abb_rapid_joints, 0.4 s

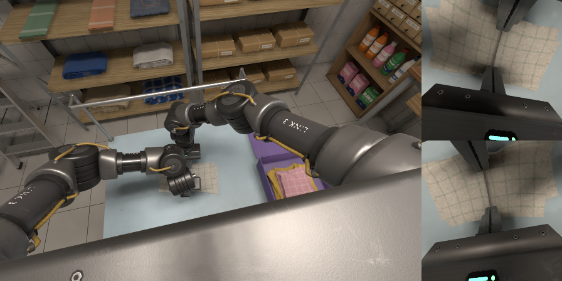R joints 65 -13 -122 46 -58 11 -15, 451 13 19, -21 3 -98, 16 99 0, 2. L joints 51 6 -103 91 -68 -51 161, 360 30 19, 21 -3 -98, -16 -99 0, 2. Torso joints 937. Base. Head -12 60. Camera 115 -14 796, 49 -10 -87, -21 -98 0
T_ROB_R: MoveAbsJ [65.2,-12.8,-122.5,46.2,-57.9,11.2,-15.2], vmax, fine, tool0;
T_ROB_R: g_MoveTo 2.1;
T_ROB_L: MoveAbsJ [50.7,6.1,-103.3,91.0,-67.6,-50.8,160.5], vmax, fine, tool0;
T_ROB_L: g_MoveTo 1.9;
Set_torso [936.7];
Set_base [0.0,0.0,0.0];
Set_head [-12.0,60.0];

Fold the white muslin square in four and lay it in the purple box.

T_ROB_R: g_MoveTo 2.7;
T_ROB_L: MoveAbsJ [50.6,6.1,-103.0,91.0,-68.0,-51.0,161.2], vmax, fine, tool0;
T_ROB_L: g_MoveTo 16.9;
Set_head [-12.1,59.9];
